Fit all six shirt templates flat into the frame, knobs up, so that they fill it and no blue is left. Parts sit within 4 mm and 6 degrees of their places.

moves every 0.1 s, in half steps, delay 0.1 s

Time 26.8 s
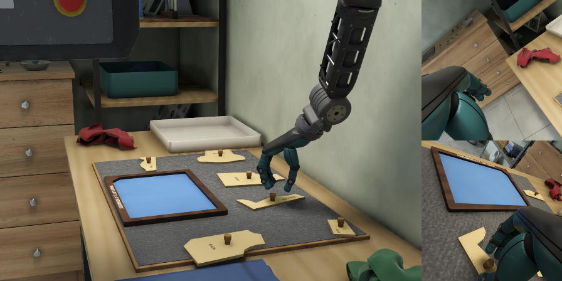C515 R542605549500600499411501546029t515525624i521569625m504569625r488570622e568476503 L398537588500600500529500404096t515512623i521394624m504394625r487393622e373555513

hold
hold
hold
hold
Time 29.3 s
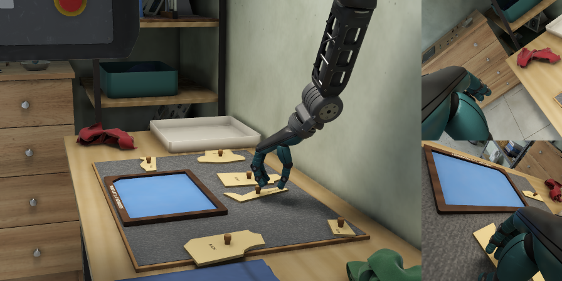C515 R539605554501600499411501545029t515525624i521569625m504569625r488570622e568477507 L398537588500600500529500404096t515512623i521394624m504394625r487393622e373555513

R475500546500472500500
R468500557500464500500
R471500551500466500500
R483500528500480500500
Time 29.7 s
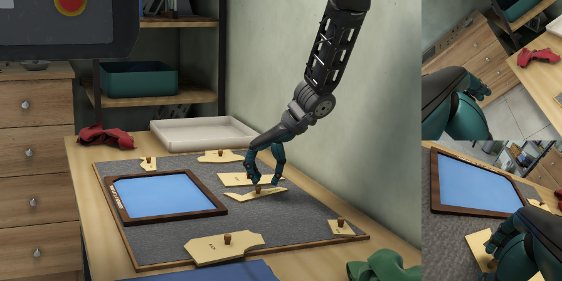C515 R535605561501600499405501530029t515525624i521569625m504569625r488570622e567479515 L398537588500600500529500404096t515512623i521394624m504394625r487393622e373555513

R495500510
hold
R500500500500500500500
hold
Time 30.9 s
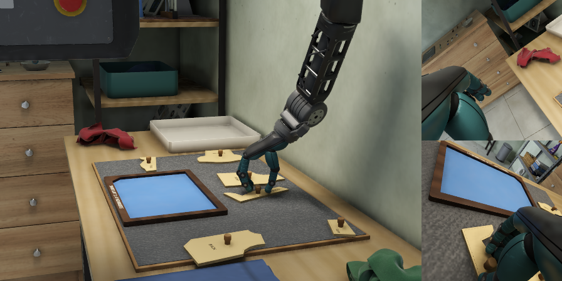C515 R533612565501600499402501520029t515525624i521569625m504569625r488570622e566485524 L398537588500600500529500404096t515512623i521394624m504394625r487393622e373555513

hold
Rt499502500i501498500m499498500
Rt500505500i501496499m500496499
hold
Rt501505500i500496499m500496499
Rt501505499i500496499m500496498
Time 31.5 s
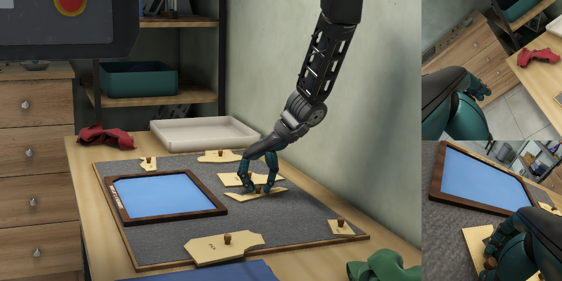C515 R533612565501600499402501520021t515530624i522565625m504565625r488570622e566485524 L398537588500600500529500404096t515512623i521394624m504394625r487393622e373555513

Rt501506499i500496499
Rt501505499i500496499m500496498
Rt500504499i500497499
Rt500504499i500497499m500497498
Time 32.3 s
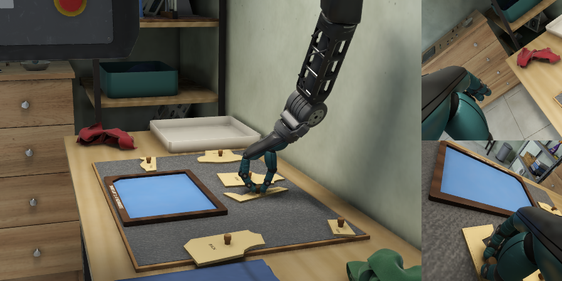C515 R533612565501600499402501520006t516537624i522558623m504559621r488570622e566485524 L398537588500600500529500404096t515512623i521394624m504394625r487393622e373555513

R500486500
R500472500t500503499
R500460498t500504499e505478466
R500454500e503472468
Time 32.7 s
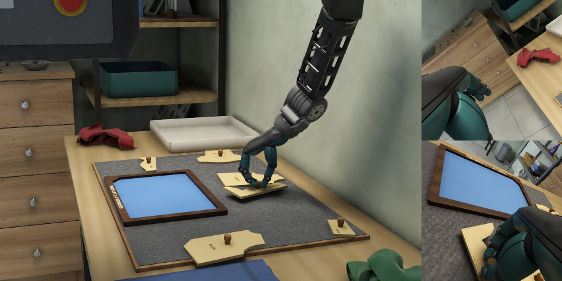C515 R533608565501600499402501520007t516536624i521558623m505558621r488570622e567483522 L398537588500600500529500404096t515512623i521394624m504394625r487393622e373555513

R500468500e502482478
Re501496490
hold
hold
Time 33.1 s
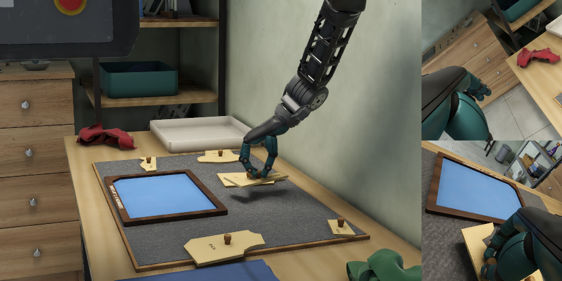C515 R533602565501600499402501520007t516536624i521558623m505558621r488570622e567479517 L398537588500600500529500404096t515512623i521394624m504394625r487393622e373555513

R496496500500496500500
R488494497500490500500
R481494492500482498500
R475494491500474498500
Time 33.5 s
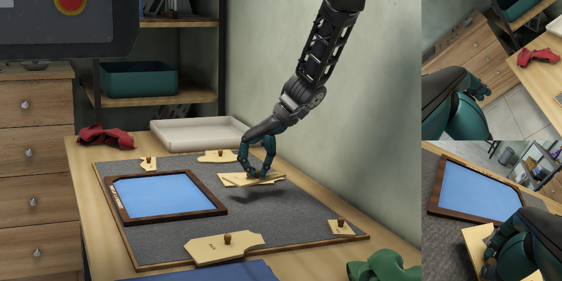C515 R531602565501600499401501515007t516536624i521558623m505558621r488570622e567479517 L398537588500600500529500404096t515512623i521394624m504394625r487393622e373555513

R471496489500470498500
R467498489500466498500
R465500486500464498500
R465502488500464498500
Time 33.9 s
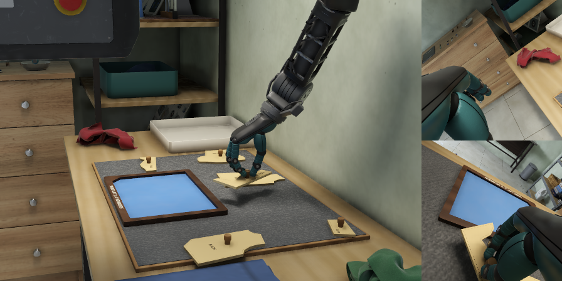C515 R525601562503600500400503492007t516536624i521558623m505558621r488570622e567479520 L398537588500600500529500404096t515512623i521394624m504394625r487393622e373555513

R465500488500464498500
R465500488500466498500
R465500486500466498500
R465500486500464496500
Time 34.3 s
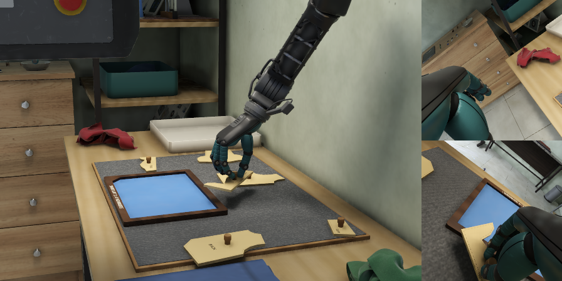C515 R517601560504600502406504467006t516536624i521558623m505558621r488570622e566481524 L398537588500600500529500404096t515512623i521394624m504394625r487393622e373555513

R465500486500464496500
R465500486498464498500
R465500488498464498500
R465500488500464496500
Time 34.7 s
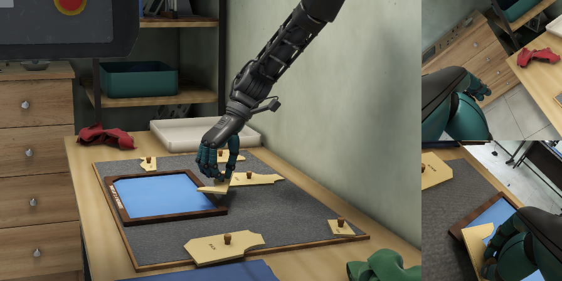C515 R510601557505600503418506443006t516536624i521558623m505558621r488570622e565485528 L398537588500600500529500404096t515512623i521394624m504394625r487393622e373555513

R465500488500466496500
R465500488498466498500
R469502489498468498500
R473504489498472498500
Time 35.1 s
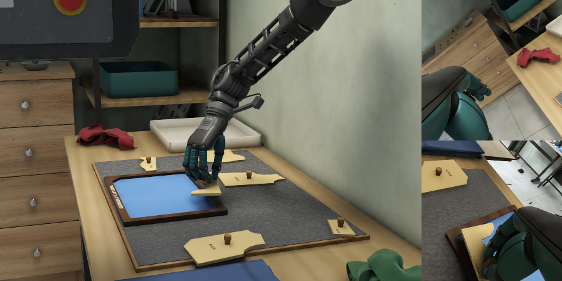C515 R503601554506600504435507424006t516536624i521558623m505558621r488570622e564490533 L398537588500600500529500404096t515512623i521394624m504394625r487393622e373555513

R479508492498478498500
R483512494500484498500
R490512497500490498500
R494510497
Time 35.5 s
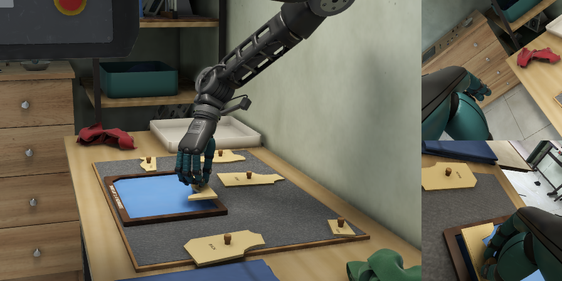C515 R499603553507600505448508415006t516536624i521558623m505558621r488570622e562495538 L398537588500600500529500404096t515512623i521394624m504394625r487393622e373555513

R498506498500498500500
hold
hold
hold
R502512500
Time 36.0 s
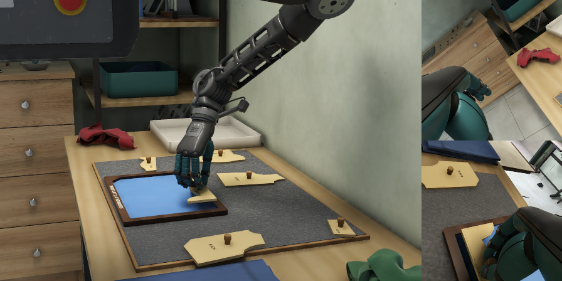C515 R498604552507600505449508414006t516536624i521558623m505558621r488570622e561496539 L398537588500600500529500404096t515512623i521394624m504394625r487393622e373555513

R502522500
R502522500
R500518500
R500514500
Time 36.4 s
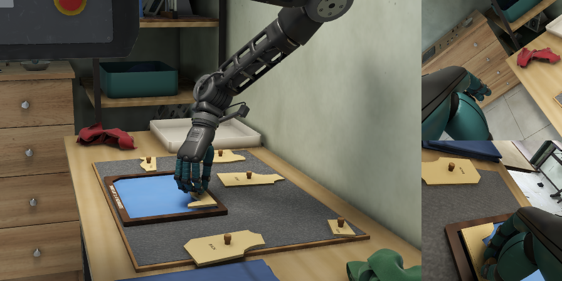C515 R499608552507600505449508414006t516536624i521558623m505558621r488570622e560498540 L398537588500600500529500404096t515512623i521394624m504394625r487393622e373555513

R500510500
R504506498
R506504497
R506502497
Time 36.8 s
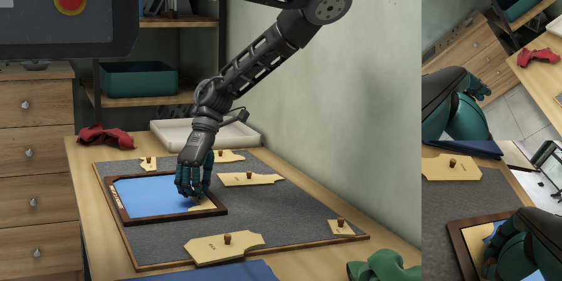C515 R499610552507600505449508414006t516536624i521558623m505558621r488570622e560499540 L398537588500600500529500404096t515512623i521394624m504394625r487393622e373555513

R502504498
hold
hold
hold
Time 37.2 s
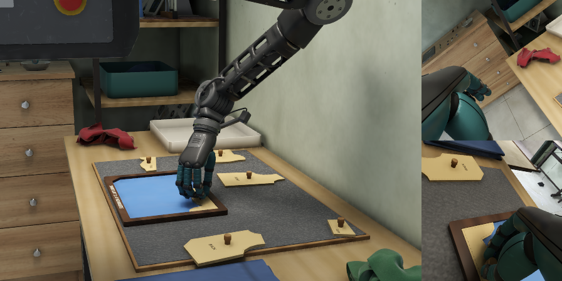C515 R499611552507600505449508414007t515536624i521557623m504558621r488570622e560499540 L398537588500600500529500404096t515512623i521394624m504394625r487393622e373555513

Rt500502500i500499500m500499500
Rt500501500i500501500m500499500
Rt500498500i500502500m500502500r500502500
R502498500t500496499i500504500m500504500r500505500
R502482500t500490499i500508501m500509501r500505500
R502466502t500491500i500507502m500510503r500501500
R505462511500498502500i500505502m500505503r500495500
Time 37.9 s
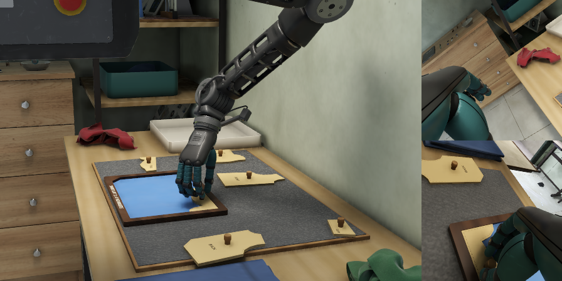C515 R500608552507600505449508414020t515529624i521564624m504565622r488574622e560498540 L398537588500600500529500404096t515512623i521394624m504394625r487393622e373555513

R514468522500496502500i500503501r500495500
R524478537498492502500m500500501
R535488550498488502500
R544494565498486502500i500501500
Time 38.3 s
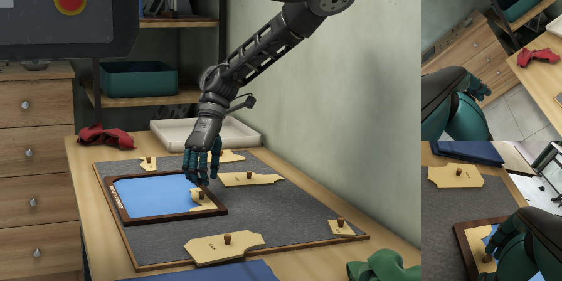C515 R504602558506600505453507412028t515525624i521568625m504568625r488570622e562495538 L398537588500600500529500404096t515512623i521394624m504394625r487393622e373555513

R551498574498484502500
R553500576496484502500
R553500576496484504500
R553500576498482504500
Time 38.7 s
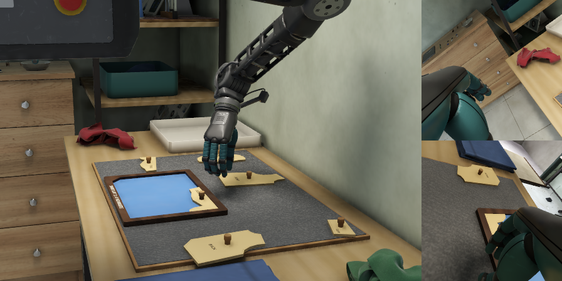C515 R514602573504600503463504407029t515525624i521569625m504568625r488569622e560497541 L398537588500600500529500404096t515512623i521394624m504394625r487393622e373555513

R553500576498482502500
R547502567498484502500
R540506558498488502500e479514530
R532508545500490500500
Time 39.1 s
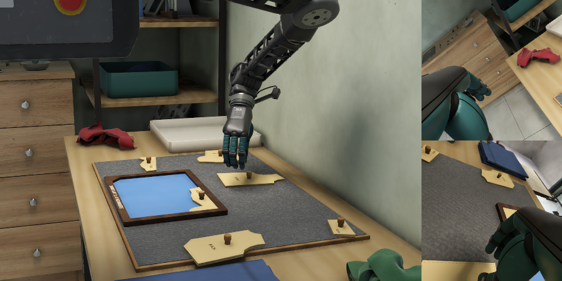C515 R524602588500600501474501403029t515525624i521569625m504568625r488569622e556502547 L398537588500600500529500404096t515512623i521394624m504394625r487393622e373555513

R525510535500492500500
R516512520
R509512511500498500500
R503508506
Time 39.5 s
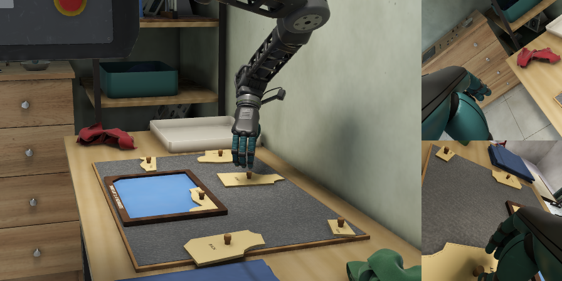C515 R529604594500600500479500402029t515525624i521569625m504568625r488569622e552504552 L398537588500600500529500404096t515512623i521394624m504394625r487393622e373555513

hold
R500500500
hold
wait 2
R502516500
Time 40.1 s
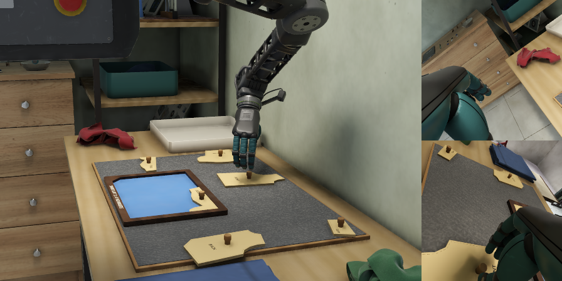C515 R529605595500600500479500402029t515525624i521569625m504568625r488569622e552505552 L398537588500600500529500404096t515512623i521394624m504394625r487393622e373555513

R502534500500498500500
R500536500
R500526500
R502512500
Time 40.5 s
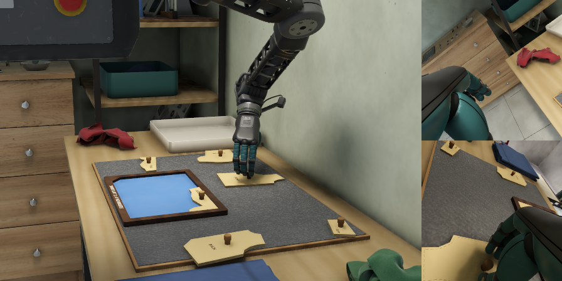C515 R529610595500600500480500402029t515525624i521569625m504568625r488569622e550508554 L398537588500600500529500404096t515512623i521394624m504394625r487393622e373555513

hold
hold
Rt500503500i500498500m499498500
Rt499504500i501496499m499496499
Rt499504500
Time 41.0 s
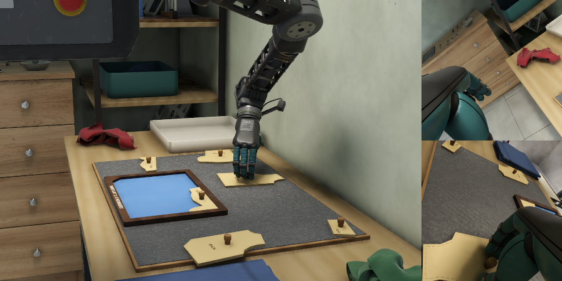C515 R529612595500600500480500402028t515526624i521568625m504568625r488569622e549509554 L398537588500600500529500404096t515512623i521394624m504394625r487393622e373555513

Rt500505500i500496499m500496499
Rt501505499i500497499m500496498
Rt501505499i500497499
Rt501505499i500497499m500496498
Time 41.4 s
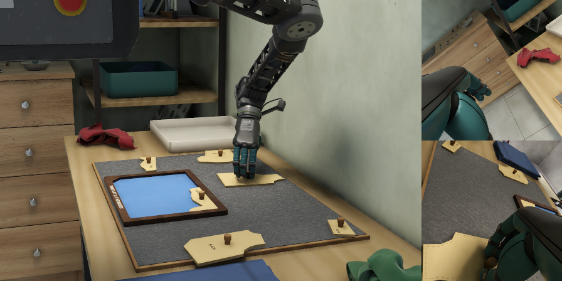C515 R529612595500600500480500402016t515532624i522563624m504563623r488569622e549509554 L398537588500600500529500404096t515512623i521394624m504394625r487393622e373555513

hold
Rt500503500i500498500m501497499
Rt500503500i500498500m501497499
hold
Rt500503500i499497500m500497499
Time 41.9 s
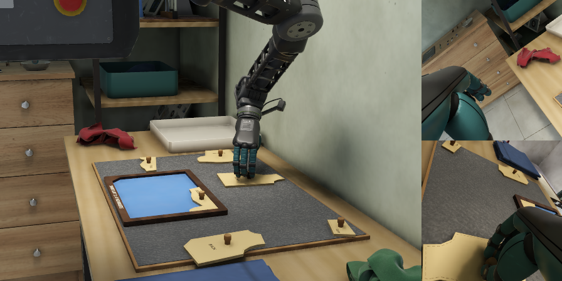C515 R529612595500600500480500402008t516536623i522559623m504559622r488569622e549509554 L398537588500600500529500404096t515512623i521394624m504394625r487393622e373555513

Rt499504499i499497499m500497498
R500488500
R500472500t499504499i500496498
R500458500i500497499
R500452500
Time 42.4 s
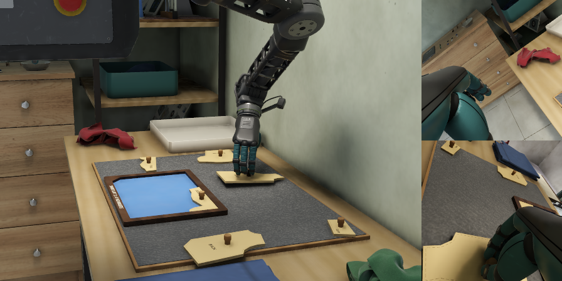C515 R529609595500600500480500402006t515537624i521557622m504558621r488569622e550507553 L398537588500600500529500404096t515512623i521394624m504394625r487393622e373555513

R500468500
R500488502
hold
hold
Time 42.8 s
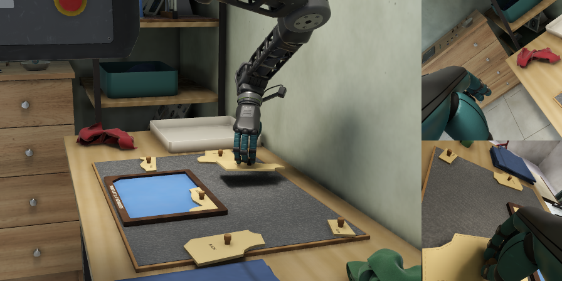C515 R530603595500600500480500402006t515536624i522557622m504558621r488569622e552504551 L398537588500600500529500404096t515512623i521394624m504394625r487393622e373555513

R491494489
R480488476502500498500
R466486462
R453490451502498498500
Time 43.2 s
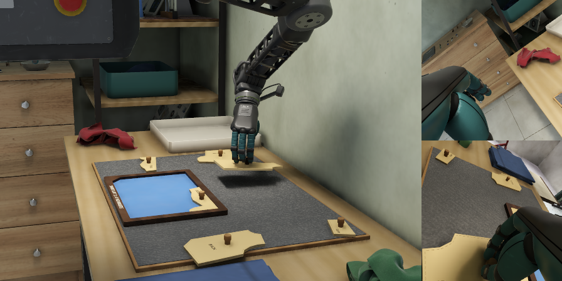C515 R527601593500600501480501402006t515536624i522557622m504558621r488569622e554503550 L398537588500600500529500404096t515512623i521394624m504394625r487393622e373555513

R442494440
R434498433502498500500
R433500431504498498500
R433500429504496498500
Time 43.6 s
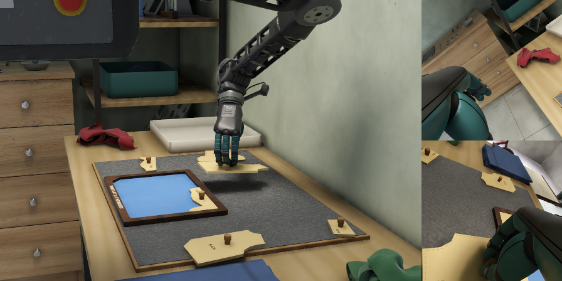C515 R516600581501600503481503402006t515536624i522557622m504558621r488569622e557500546 L398537588500600500529500404096t515512623i521394624m504394625r487393622e373555513

R431500429
R431500429502498500500
R431502429502498498500
R433502429502498498500
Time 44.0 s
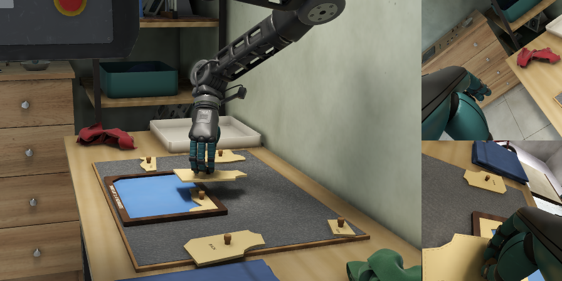C515 R501600566503600506483506402006t515536624i522557622m504558621r488569622e558500544 L398537588500600500529500404096t515512623i521394624m504394625r487393622e373555513

R431500431502498500500
R433500431502498500500
R438504437502496498500e482524522
R447508444502498498500
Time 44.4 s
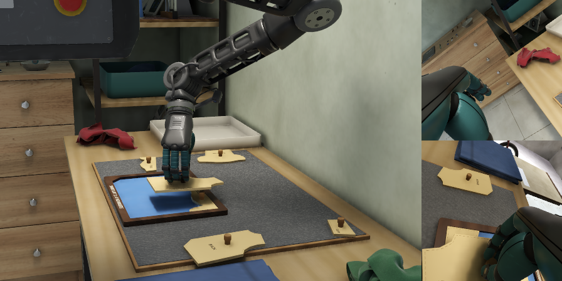C515 R487600551504600508485508401006t515536624i522557622m504558621r488569622e556504546 L398537588500600500529500404096t515512623i521394624m504394625r487393622e373555513

R458510458502498500500
R471514467
R480516480
R489514489502500500500
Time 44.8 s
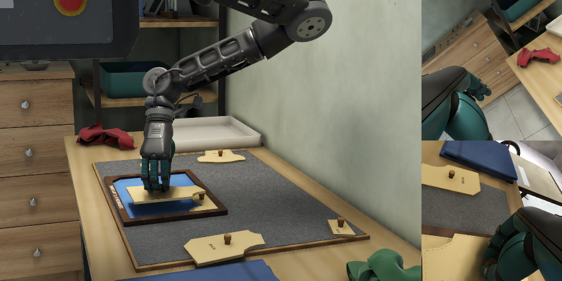C515 R478602541504599509487510401006t515536624i522557622m504558621r488569622e552509550 L398537588500600500529500404096t515512623i521394624m504394625r487393622e373555513

R494508495
R500502498500500500500
hold
hold
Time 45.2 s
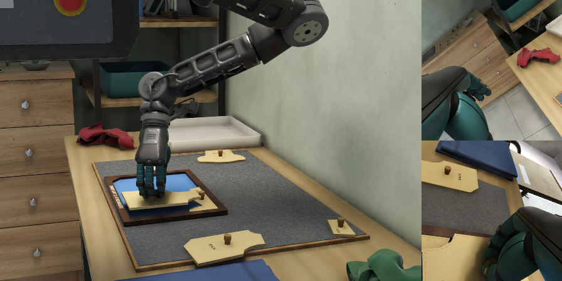C515 R476604539504599510487510401006t515536624i522557622m504558621r488569622e551511551 L398537588500600500529500404096t515512623i521394624m504394625r487393622e373555513

R500510500500500498500
R500522500
R500522500
R500518500
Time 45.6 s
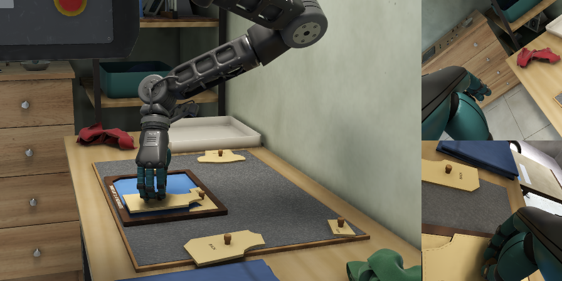C515 R477607539505599510487511401006t515536624i522557622m504558621r488569622e550512551 L398537588500600500529500404096t515512623i521394624m504394625r487393622e373555513

R500514500
R500510500
R500506498
R500502496
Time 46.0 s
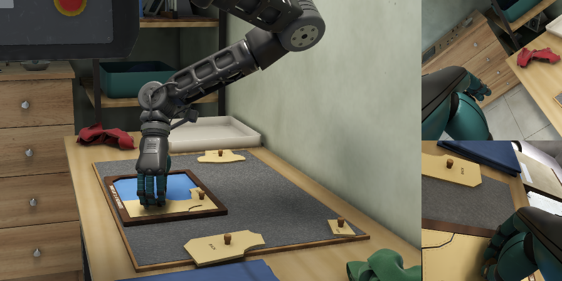C515 R477610539505599510487511401006t515536624i522557622m504558621r488569622e549514551 L398537588500600500529500404096t515512623i521394624m504394625r487393622e373555513

R498502496
R500504498
R500504498
hold
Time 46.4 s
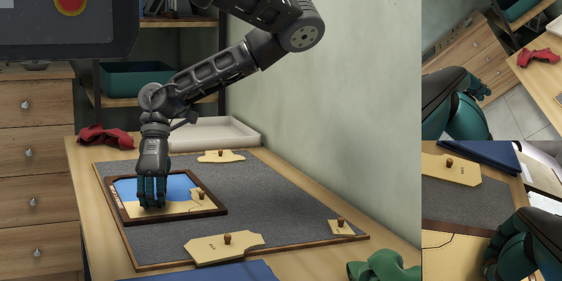C515 R477610539505599510487511401006t515536624i522557622m504558620r488569622e549514551 L398537588500600500529500404096t515512623i521394624m504394625r487393622e373555513

hold
Rt500504499
Rt500501500i500499500m500499500
Rt500499500i500501500m500501500r500501500
R500498500t500497500i500504500m500504500r500504500
R500482500t500495500i500506501m500506501r500506500
R500466500t500490500i500509502m500509503r500502500
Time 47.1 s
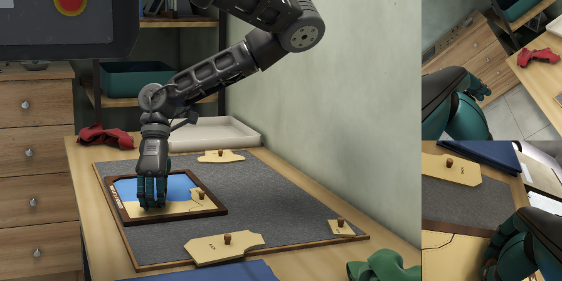C515 R477610538505599510487511401011t515533624i522558622m504560620r488572622e549514551 L398537588500600500529500404096t515512623i521394624m504394625r487393622e373555513

R509464491500504500500t500492500m500506504r500497500
R518470480500508500500i500505502r500495500
R532480463500514502500i500503501m500501502
R544488448498520504500m500501501
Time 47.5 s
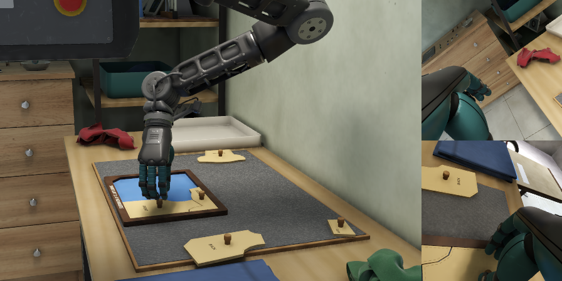C515 R479603536505599510483511402027t515525624i522567625m504567624r488570622e553510549 L398537588500600500529500404096t515512623i521394624m504394625r487393622e373555513

R555494433496526504500
R562498426496530504500
R564500422497530506500i499501500
R566500422495530506500
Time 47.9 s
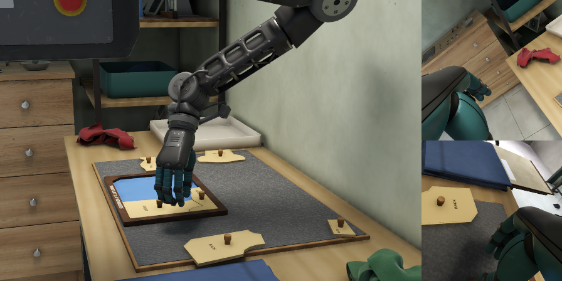C515 R491602522504600507464508407028t515525624i522568625m504568625r488569622e562498537 L398537588500600500529500404096t515512623i521394624m504394625r487393622e373555513

R566500422496530504500
R564502424496530504500
R557502429496526504500
R550504441496522504500e503462470
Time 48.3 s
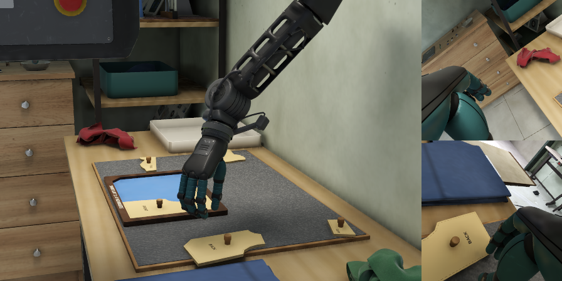C515 R504602505502600503444504417029t515525624i521569625m504568625r488569622e566482526 L398537588500600500529500404096t515512623i521394624m504394625r487393622e373555513

R539506454498518502500
R528510467498514502500
R518510478498508502500
R511508487498504502500
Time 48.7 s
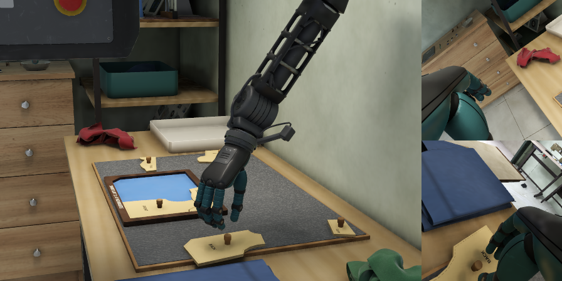C515 R512604496501600501434501425029t515525624i521569625m504568625r488569622e566476522 L398537588500600500529500404096t515512623i521394624m504394625r487393622e373555513

hold
hold
hold
R498518500
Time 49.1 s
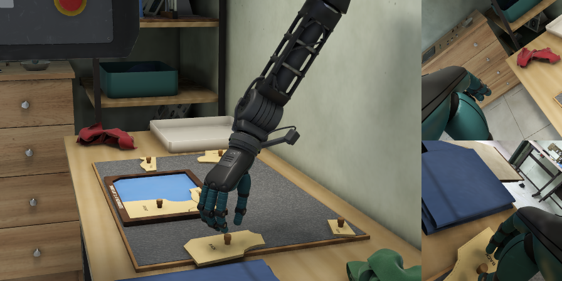C515 R513604495500600500433500425029t515525624i521569625m504568625r488569622e566477522 L398537588500600500529500404096t515512623i521394624m504394625r487393622e373555513

R498534500
R500534500
R500524500
R502514500
